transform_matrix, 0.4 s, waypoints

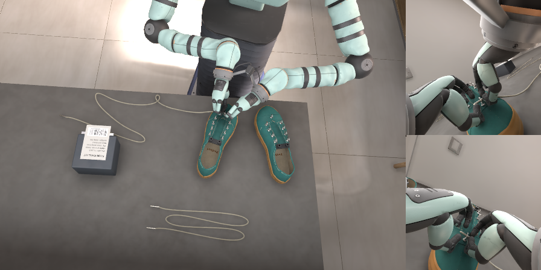R 523 33 58, 41 29 -86, 90 -26 34, 0, tips 15 31 91, 16 43 92, 6 37 56. L 527 52 60, 42 -51 -75, -77 24 -59, 7, tips 14 -26 91, 15 -53 92, 6 -37 62. Base. Camera 1020 49 1014, -39 -5 -92, -28 96 6
right matrix: 0.129 0.902 0.412 0.523 0.920 -0.263 0.289 0.033 0.369 0.343 -0.864 0.058; gripper: 0.000; thumb: 0.015 0.031 0.091; index: 0.016 0.043 0.092; middle: 0.006 0.037 0.056
left matrix: -0.480 -0.770 0.419 0.527 -0.828 0.240 -0.507 0.052 0.290 -0.591 -0.753 0.060; gripper: 0.007; thumb: 0.014 -0.026 0.091; index: 0.015 -0.053 0.092; middle: 0.006 -0.037 0.062
base: 0.000 0.000 0.000

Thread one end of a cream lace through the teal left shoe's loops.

right matrix: 0.128 0.902 0.412 0.523 0.921 -0.263 0.289 0.034 0.369 0.343 -0.864 0.058; gripper: 0.001; thumb: 0.015 0.035 0.089; index: 0.016 0.040 0.090
left matrix: -0.480 -0.773 0.414 0.528 -0.828 0.244 -0.505 0.050 0.289 -0.585 -0.758 0.058; index: 0.016 -0.054 0.092
base: 0.000 0.001 -0.001
